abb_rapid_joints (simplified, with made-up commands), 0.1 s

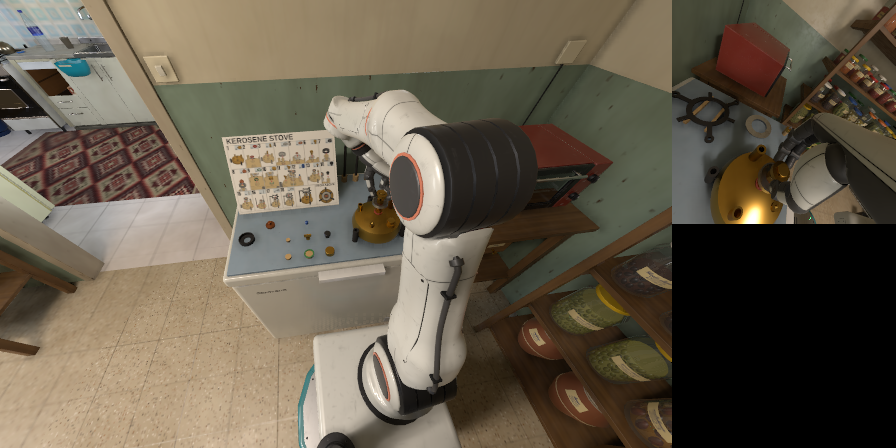R joints -5 12 100 -66 99 86, 558 -89 195, 0 -1 -100, -21 -98 1, 29, tips 22 41 176, 34 91 178, 9 91 178, -15 60 80, -31 59 72. Torso joints 496. Base. Head -8 50. Camera 18 146 708, 64 -9 -77, -14 -99 0
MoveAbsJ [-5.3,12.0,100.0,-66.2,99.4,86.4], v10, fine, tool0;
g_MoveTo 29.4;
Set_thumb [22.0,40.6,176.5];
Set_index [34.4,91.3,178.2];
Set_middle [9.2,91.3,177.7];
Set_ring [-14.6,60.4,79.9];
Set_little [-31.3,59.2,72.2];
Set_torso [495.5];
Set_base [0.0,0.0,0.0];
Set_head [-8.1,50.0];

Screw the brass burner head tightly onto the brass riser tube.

MoveAbsJ [-4.8,14.9,96.2,-66.9,105.8,87.8], v200, fine, tool0;
g_MoveTo 14.8;
Set_thumb [23.7,58.0,172.2];
Set_index [32.9,83.3,176.1];
Set_middle [8.9,84.3,175.0];
Set_ring [-14.9,60.8,79.8];
Set_little [-30.5,59.0,72.8];
Set_base [0.0,0.1,0.0];
